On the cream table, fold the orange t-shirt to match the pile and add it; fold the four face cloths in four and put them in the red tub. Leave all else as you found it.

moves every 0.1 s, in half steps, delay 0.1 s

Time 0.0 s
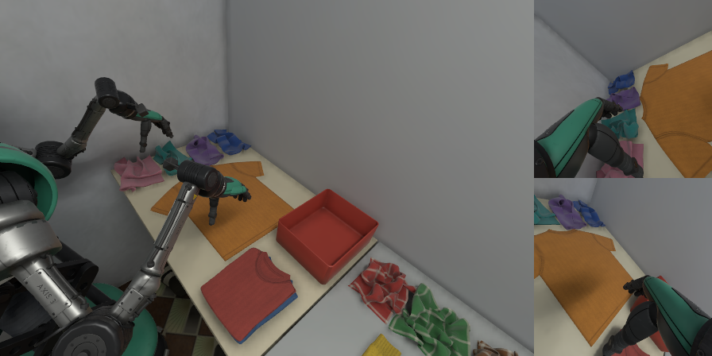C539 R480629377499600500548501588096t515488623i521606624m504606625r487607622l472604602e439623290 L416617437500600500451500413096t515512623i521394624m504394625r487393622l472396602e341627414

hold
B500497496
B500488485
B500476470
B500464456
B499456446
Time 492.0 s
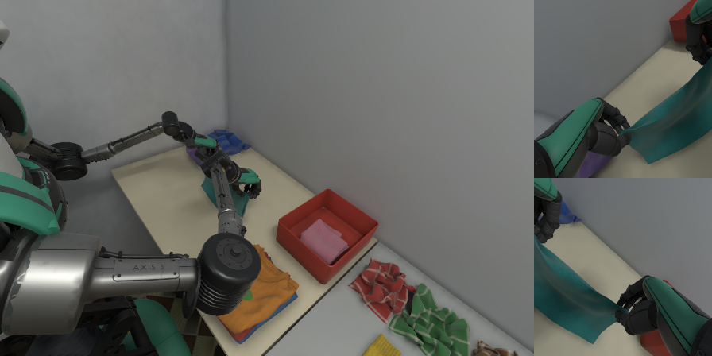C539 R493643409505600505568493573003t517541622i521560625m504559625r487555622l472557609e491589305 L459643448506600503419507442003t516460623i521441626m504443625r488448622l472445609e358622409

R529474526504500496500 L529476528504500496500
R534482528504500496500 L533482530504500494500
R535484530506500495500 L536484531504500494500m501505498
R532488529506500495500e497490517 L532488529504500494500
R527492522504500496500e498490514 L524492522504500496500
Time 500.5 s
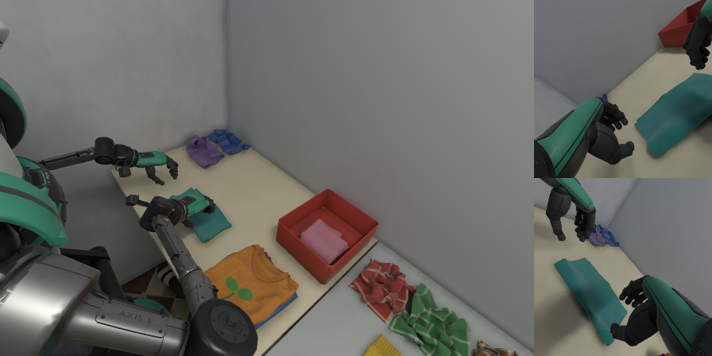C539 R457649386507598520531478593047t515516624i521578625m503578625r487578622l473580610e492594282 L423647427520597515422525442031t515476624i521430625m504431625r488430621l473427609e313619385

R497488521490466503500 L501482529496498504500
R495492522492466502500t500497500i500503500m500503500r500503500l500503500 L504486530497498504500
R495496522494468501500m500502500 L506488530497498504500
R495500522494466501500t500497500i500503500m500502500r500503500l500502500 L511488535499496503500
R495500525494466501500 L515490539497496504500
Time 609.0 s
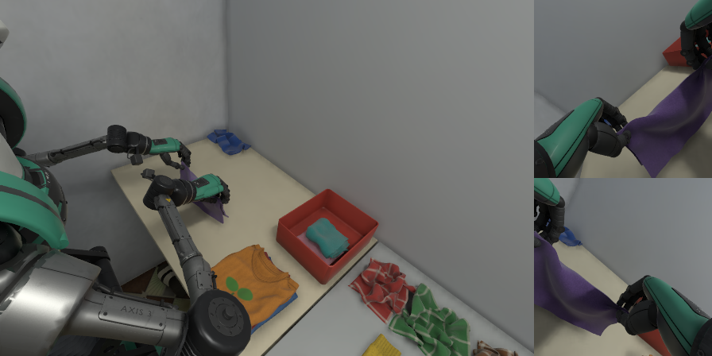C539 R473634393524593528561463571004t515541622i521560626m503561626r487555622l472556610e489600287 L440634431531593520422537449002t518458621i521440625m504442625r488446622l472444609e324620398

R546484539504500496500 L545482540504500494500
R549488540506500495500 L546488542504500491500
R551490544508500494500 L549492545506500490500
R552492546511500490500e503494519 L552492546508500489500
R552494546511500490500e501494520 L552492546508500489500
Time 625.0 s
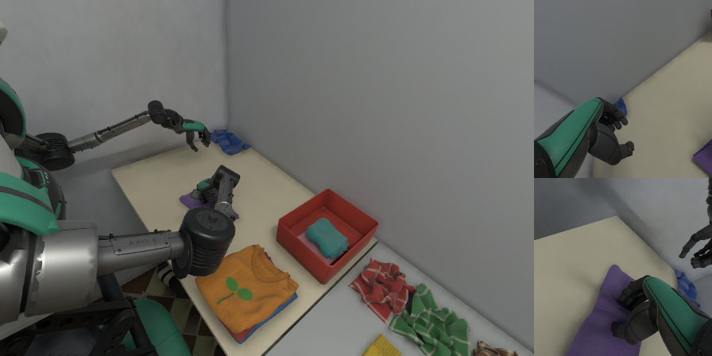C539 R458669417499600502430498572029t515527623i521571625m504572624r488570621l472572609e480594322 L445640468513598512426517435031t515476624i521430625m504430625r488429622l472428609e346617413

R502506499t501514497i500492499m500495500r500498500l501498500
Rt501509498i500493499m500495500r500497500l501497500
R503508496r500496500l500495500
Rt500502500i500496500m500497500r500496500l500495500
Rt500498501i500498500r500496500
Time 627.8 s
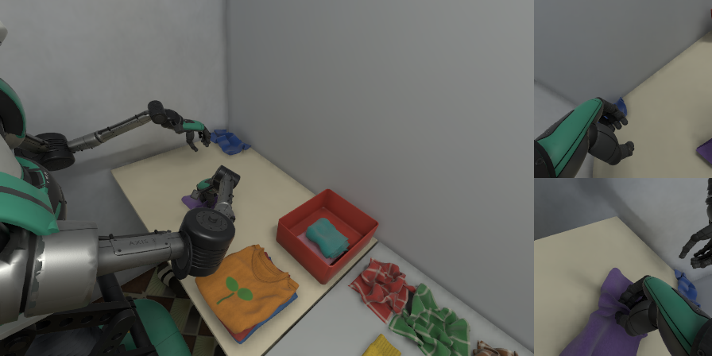C539 R458669417499600502430498571008t515539623i520562625m504562625r487558622l472558609e479594322 L445640468513598512426517435031t515476624i521430625m504430625r488429622l472428609e346617413

hold
R504502498
R504492498
R504478498
R503462501498500501500i500489497
R503448501m500495499
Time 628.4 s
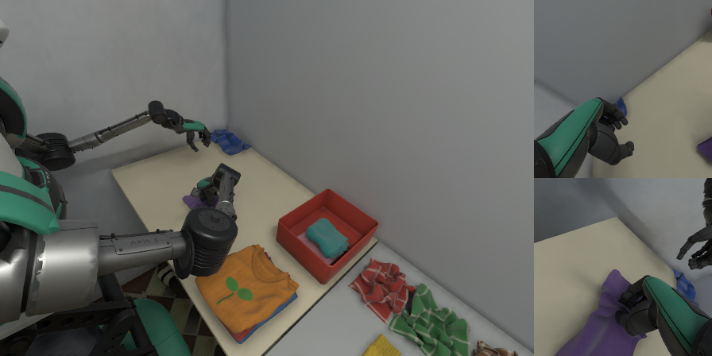C539 R458665417499600501430499571007t515539623i521562625m504561625r487557622l472558609e481593321 L445640468513599512426517435031t515476624i521430625m504430625r488429622l472428609e346618413

R503442501501500502500
R504440500t501514494m500494498r500498500
R504442500501500502500t501515494i500489496l500499500
R512440496501504502500e522470487
R516438492502508504500e526468480
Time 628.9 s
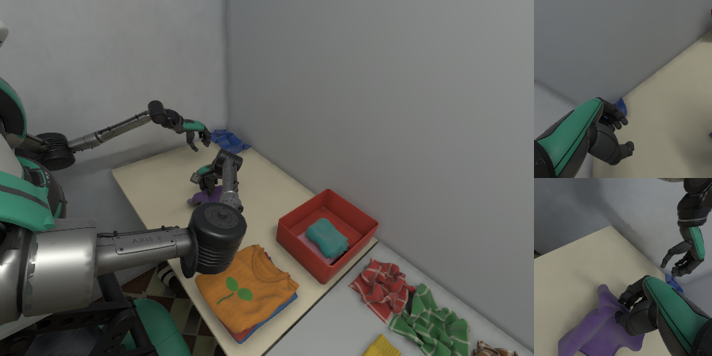C539 R460650417498600502431497572006t516539623i521561625m504560625r487556622l472557609e486586319 L445640468513599512426517435031t515476624i521430625m504430625r488429622l472428609e346618413

R525432488504512504500e530468467
R531428482505518506500e531470460
R539424479505522506500
R540426478507524505500
R539434479506522504500
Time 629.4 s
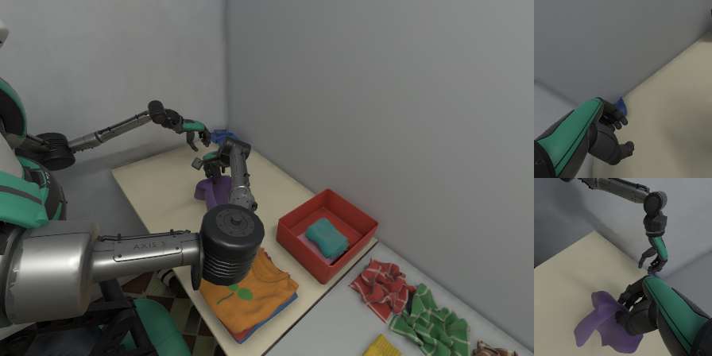C539 R468633413495600507443491582006t515539623i522561625m504560625r487556622l472557609e494579308 L445640468513598512426517435031t515476624i521430625m504430625r488429622l472428609e346618413

R533444481504520504500
R527456487504516503500
R520472490504512503500
R508486494
hold
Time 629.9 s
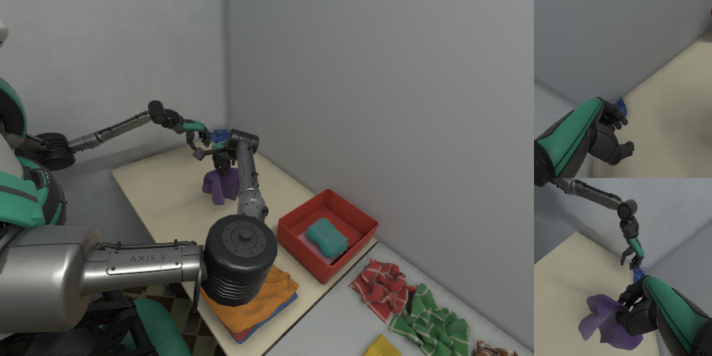C539 R474623409494599512454487588006t514539623i522561625m504560625r487557622l472557609e497575301 L445640468513599512426517435031t515476624i521430625m504430625r488429622l472428609e346618413

R500498500
hold
hold
hold
hold
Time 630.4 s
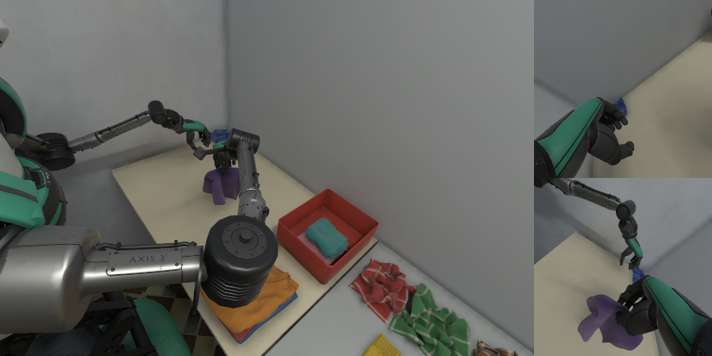C539 R474623409494599511454487588006t514539623i522561625m504560625r487557622l472557609e497575301 L445640468513599512426517435031t515476624i521430625m504430625r488429622l472428609e346618413

hold
hold
R505496497500504500500
R513492496503508501500
R526486489503512501500
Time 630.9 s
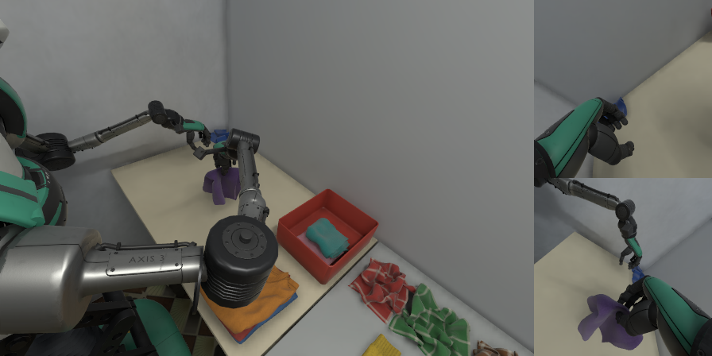C539 R475622409494599512456486589006t514539623i522561625m504560625r487557622l472557609e497575300 L445640468513599512426517435031t515476624i521430625m504430625r488429622l472428609e346618413

R538482486503518501500e508484471
R549476482505522502500e510480466
R557474480506526504500
R564474477506530504500
R568472475507532501500
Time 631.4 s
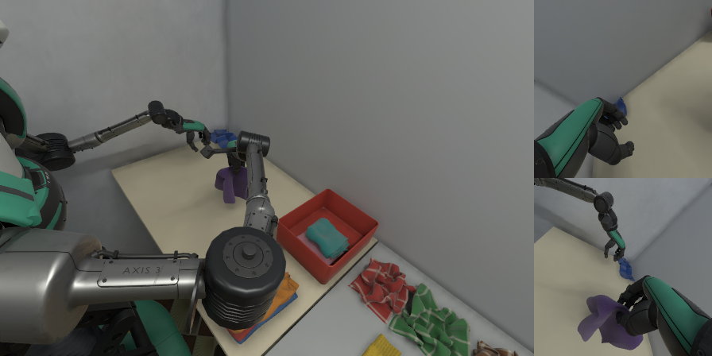C539 R487617405495598517475482595006t514539623i522561625m504560625r487557622l472557609e499571291 L445640468513599512426517435031t515476624i521430625m504430625r488429622l472428609e346618413

R572474475509534500500 L500498500
R574474474509534500500
R575478476509534500500
R573482477509532500500
R570490479509530500500e499492471
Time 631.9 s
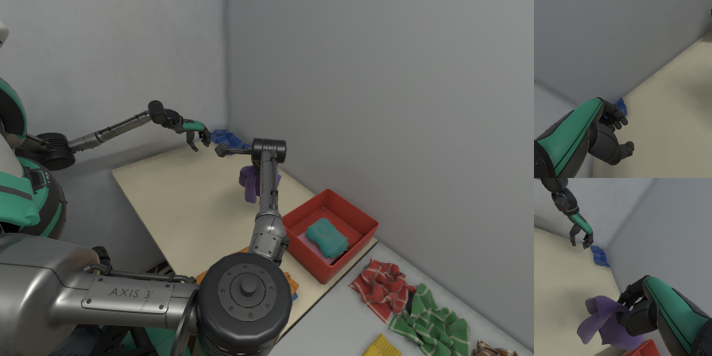C539 R506611399501597525503475597006t513539622i522561625m504561625r487557623l472557609e500569280 L445640468513599512426517435031t515476624i521430625m504430625r488429622l472428609e346618413

R568496480508528498500e499492476
R571498480508528498500
R574500479508528498500
R578500477510530497500
R581500478512530496500
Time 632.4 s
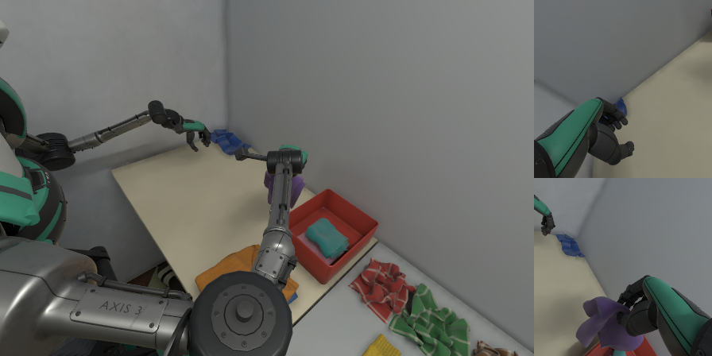C539 R525610394509595531527468591006t512539622i522561625m504561625r487557623l472557609e499569274 L445640468513599512426517435031t515476624i521430625m504430625r488429622l472428609e346618413

R581500478512530496500
R581500480509528496500
R581500482508528494500
R577502484510526493500
R572500489510526493500
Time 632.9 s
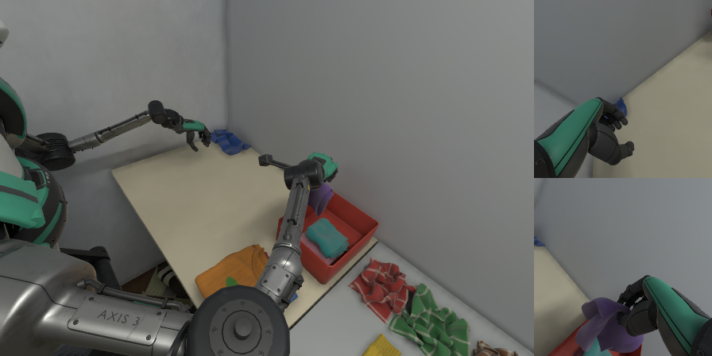C539 R545611390521591536546459579006t511539622i522561625m504561625r487557623l472557609e498572273 L445640468513599512426517435031t515476624i521430625m504430625r488429622l472428609e346618413

R568500493510524493500
R560500499510520493500r501498499e500512518
R554502505510518493500
R549506509511516490500
R545514514511514490500
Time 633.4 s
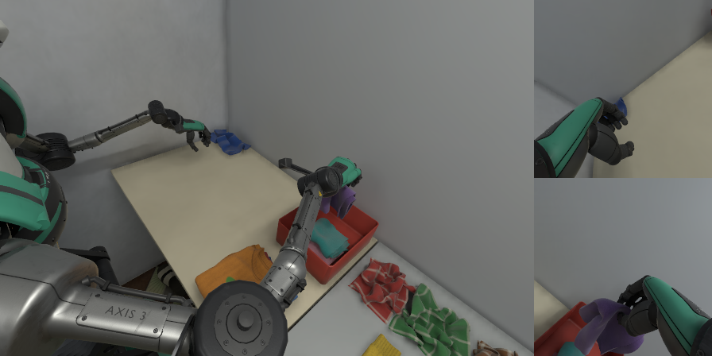C539 R561611390533586539556449566006t511540622i522561625m504561626r488557623l472557609e498576278 L445640468513598512426517435031t515476624i521430625m504430625r488429622l472428609e346617413

R544528516511512490500
R546536520511512490500
R544546521512512487500
R541548520512512487500
R535548516510510488500
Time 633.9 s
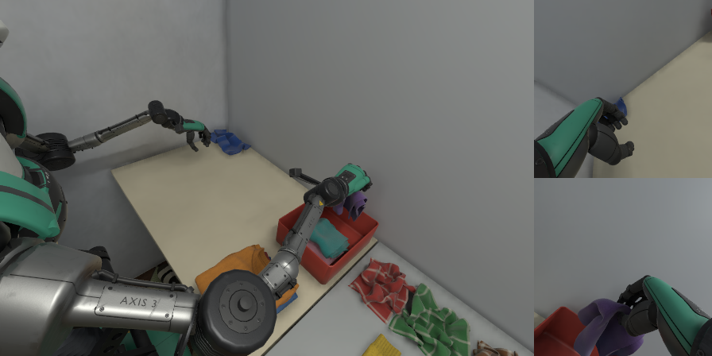C539 R573620395544579543557439555006t511540622i522561625m504561626r488557623l472557609e495588289 L445640468513599512426517435031t515476624i521430625m504430625r488429622l472428609e346617413

R529542514509508491500
R519534511505506493500
R513524507504504496500
hold
R503502501
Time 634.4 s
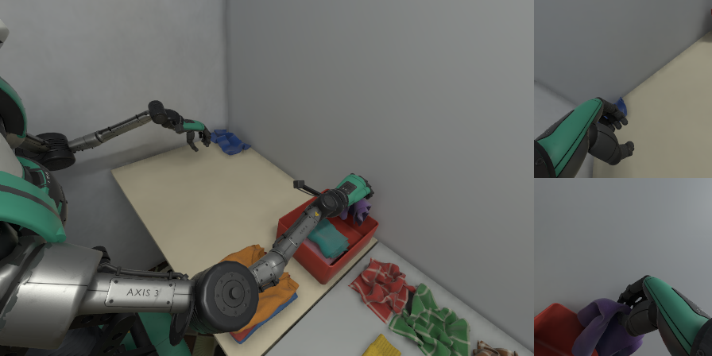C539 R578627398550575544556433549006t511540622i522561625m504561626r488557623l472557609e490596298 L445640468513599512426517435031t515476624i521430625m504430625r488429622l472428609e346617413

hold
hold
hold
hold
hold
